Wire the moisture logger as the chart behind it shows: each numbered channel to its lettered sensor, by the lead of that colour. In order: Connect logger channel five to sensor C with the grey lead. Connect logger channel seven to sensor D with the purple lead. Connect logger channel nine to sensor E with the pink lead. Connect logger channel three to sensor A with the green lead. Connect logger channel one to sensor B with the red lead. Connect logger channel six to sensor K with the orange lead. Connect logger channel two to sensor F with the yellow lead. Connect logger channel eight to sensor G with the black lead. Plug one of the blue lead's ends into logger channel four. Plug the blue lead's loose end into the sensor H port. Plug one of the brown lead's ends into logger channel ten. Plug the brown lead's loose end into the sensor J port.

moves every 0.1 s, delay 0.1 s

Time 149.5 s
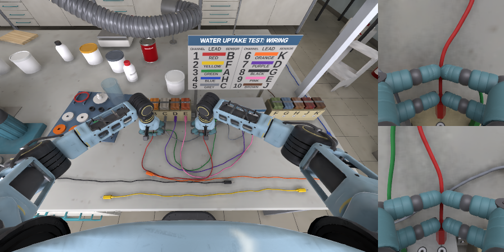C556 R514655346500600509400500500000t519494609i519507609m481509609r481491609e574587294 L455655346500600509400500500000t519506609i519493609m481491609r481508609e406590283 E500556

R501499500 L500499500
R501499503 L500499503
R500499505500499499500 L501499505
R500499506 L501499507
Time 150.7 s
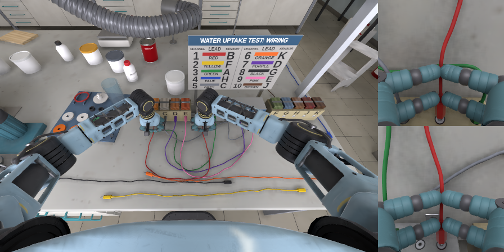C556 R514655352500600509400500499000t519494609i519507609m481509609r481491609e570586296 L455655352500600509400500499000t519506609i519493609m481491609r481508609e410589286 E500556

R500499507 L501499508
R500500508 L500500509
R500500509 L500500509
R501500509 L500499509
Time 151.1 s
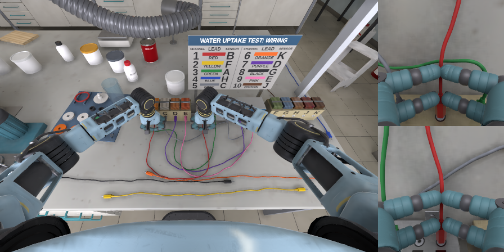C555 R514655354500600509400500499000t519494609i519507609m481509609r481491609e568586297 L455655354500600509400500499000t519506609i519493609m481491609r481508609e411589288 E500556

R501500510 L500499511
R501500511 L500500511
L500501511
hold
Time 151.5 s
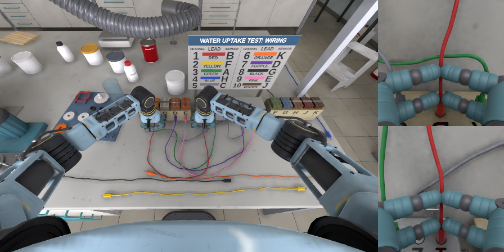C555 R514655357500600509400500499000t519494609i519507609m481509609r481491609e567585299 L455655356500600510400500499000t519506609i519493609m481491609r481508609e412589290 E500556

Rm500496498 Lr500496498
hold
hold
R500500502499500500500 L500500503498500500500
R500499499498500500500 L500499499
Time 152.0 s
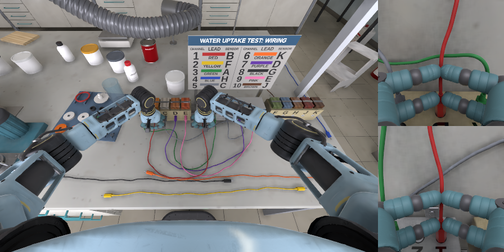C555 R514655357500600509400500499000t519494609i519507609m481509609r481491609e566585299 L455655357500599510400500499000t519506609i519493609m481491609r481508608e412589290 E500556

Rt500500498i500498498m500499498r500501498 Lt500500499i500502498m500501499r500499499
R501499499t500495499i500504499m500503499r500497499 Lt500505499i500496499m500497499r500503499
Rt500492500i500507500m500506500r500494500 Lt500508500i500493500m500494500r500506501
Rt500492500i500508500m500506501r500494501 L500499500t500508500i500492500r500506501
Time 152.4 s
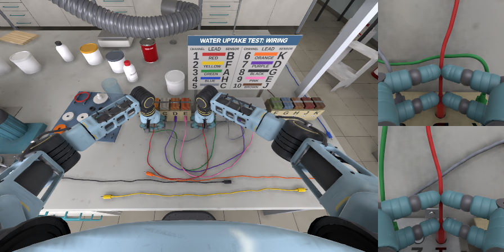C556 R514655355500600508400500499001t519491609i519509609m481510608r481490608e567585297 L455655355500600509400500499002t519509609i519491609m481490608r481510608e412589288 E500556

Rm500506501r500495501 Lm500495501r500506501
R500499498t500498500i500503500m500502500 Lt500502500i500497500m500496501r500505501
Rr500499500 L500499497m500499500r500502500
R500498497 L500498497r500499500
